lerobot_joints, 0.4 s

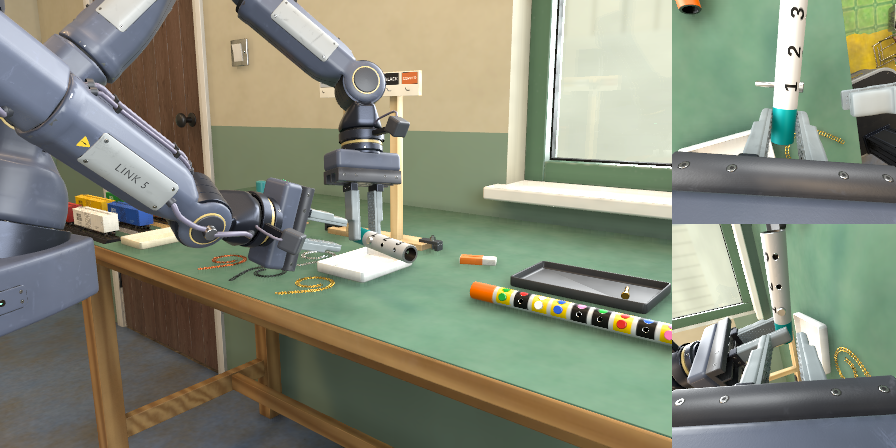R joints -35 88 28 73 -24 -23 66, 384 438 104, 22 93 -29, -14 -27 -95, 26. L joints 57 30 12 89 -4 51 -73, 390 512 91, 17 -23 -96, -46 -88 13, 24. Torso joints 530. Camera 846 -232 292, -55 81 -21, 83 56 -2
{"right_j1.pos": -35.2, "right_j2.pos": 88.3, "right_j3.pos": 28.1, "right_j4.pos": 73.4, "right_j5.pos": -24.3, "right_j6.pos": -23.1, "right_j7.pos": 66.0, "right_grip.pos": 23, "left_j1.pos": 57.0, "left_j2.pos": 29.6, "left_j3.pos": 11.9, "left_j4.pos": 89.0, "left_j5.pos": -3.9, "left_j6.pos": 50.7, "left_j7.pos": -73.5, "left_grip.pos": 22, "t1.pos": 529.8}

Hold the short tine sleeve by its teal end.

{"right_j1.pos": -35.3, "right_j2.pos": 89.5, "right_j3.pos": 28.8, "right_j4.pos": 71.2, "right_j5.pos": -25.2, "right_j6.pos": -22.1, "right_j7.pos": 66.3, "right_grip.pos": 23, "left_j1.pos": 57.9, "left_j2.pos": 29.4, "left_j3.pos": 12.2, "left_j4.pos": 89.1, "left_j5.pos": -3.8, "left_j6.pos": 51.3, "left_j7.pos": -75.3, "left_grip.pos": 0, "t1.pos": 529.9}
